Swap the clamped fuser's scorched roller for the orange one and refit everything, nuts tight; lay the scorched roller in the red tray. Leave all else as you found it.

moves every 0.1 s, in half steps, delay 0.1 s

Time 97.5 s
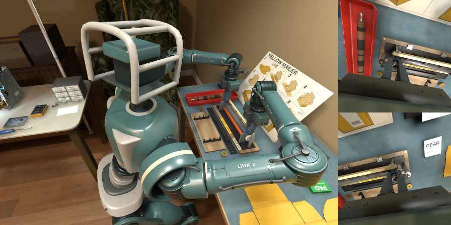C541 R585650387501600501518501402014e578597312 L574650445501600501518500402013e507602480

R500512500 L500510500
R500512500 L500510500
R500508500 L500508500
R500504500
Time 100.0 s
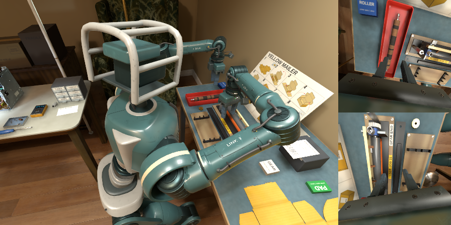C541 R565646410501600500408500461045e571586334 L560639471500600501517501402035e489601490

R485506519502536499500
R493502508
hold
hold
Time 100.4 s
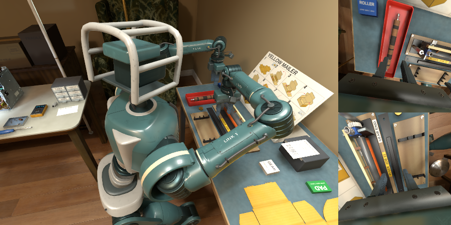C541 R562647413501600500402501482045e569585339 L560639471500600501517501402035e490601490

R500518500500500500480
R500538500
R501556502
R501564502
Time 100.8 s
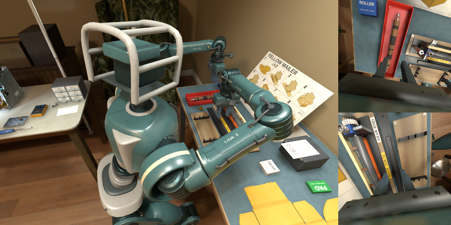C541 R562652413501600500402501482030e570587339 L561639471500600501517501402035e490601490

R502568499
R502564499
R500552500
R500536500
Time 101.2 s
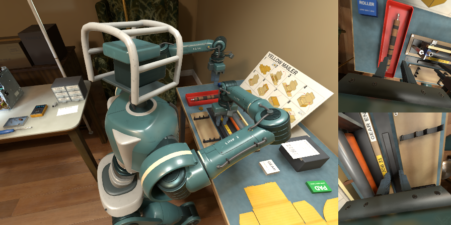C541 R562667413501600500402501482025e572594341 L561639471500600501517501402035e490601490

R500520500500502500500
hold
R500510500498500501484
hold
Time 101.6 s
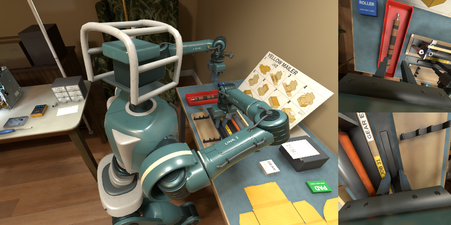C541 R562669414501600501402501483024e572595341 L560639470500600501517501402035e490601490

hold
hold
hold
hold
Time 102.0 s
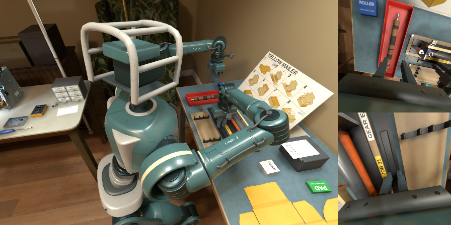C541 R563669414502600501402502483015e572595341 L560639470500600501517501402035e490601490

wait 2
R496484497e497488499
R496456497e493472495
R500418500
R500398500
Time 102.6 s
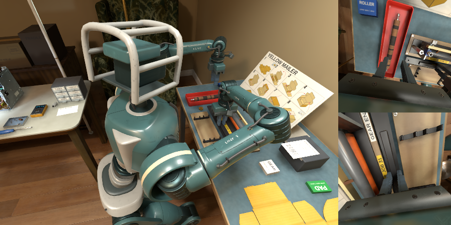C541 R562660413501600500402501482015e571590340 L560639471500600501517501402035e490601490

R508392503
R522400504
R555434510
R580472515
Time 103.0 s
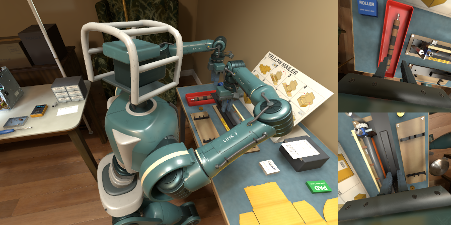C541 R566641414501600500402501482015e568584339 L560639471500600501517501402035e490601490

R572500512
R545512508
R521510505
hold
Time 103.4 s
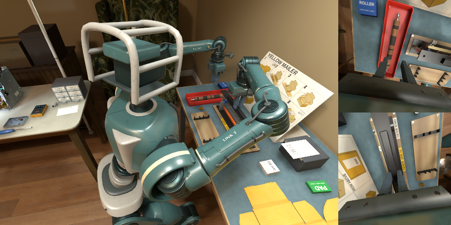C541 R579641416501600500402501482015e568587342 L561639471500600501517501402035e490601490

R502502499
hold
R500500500
hold
R500500500
R501502502501500502500
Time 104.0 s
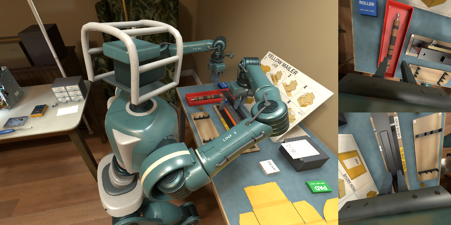C541 R580641417501600500402501482015e568587342 L561639471500600501517501402035e490601490

R501506502
R500510500
R500510500
R502508499
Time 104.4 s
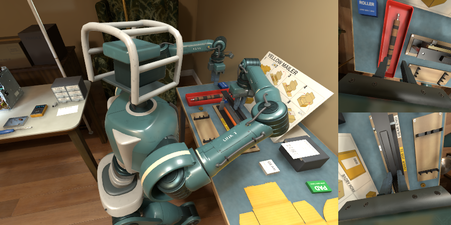C541 R580642417500600500402500482015e569588342 L561639471500600501517501402035e490601490

R502504499
R502502499
R498500501
R496502502
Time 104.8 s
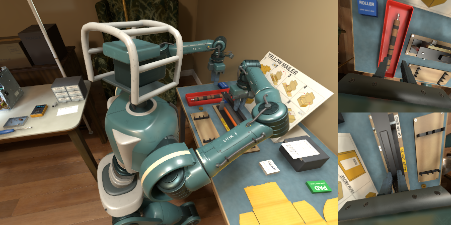C541 R580644417500600500402500482015e569588342 L561639471500600501517501402035e490601490

R498506501
R500508500
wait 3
R502504499
R503502501
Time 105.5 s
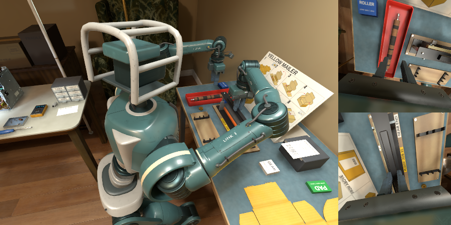C541 R580644417501600500402501482015e569589342 L560639471500600501517501402035e490601490

hold
R498502496
hold
R499504498
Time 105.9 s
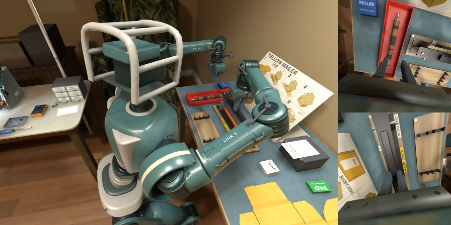C541 R580644417501600500402501482015e569589342 L560639471500600501517501402035e490601490

R500504500
hold
hold
hold
R500500500
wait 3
R500500500500500500510 L494502492498482501500
R500498500500500500506 L484504483498462501500
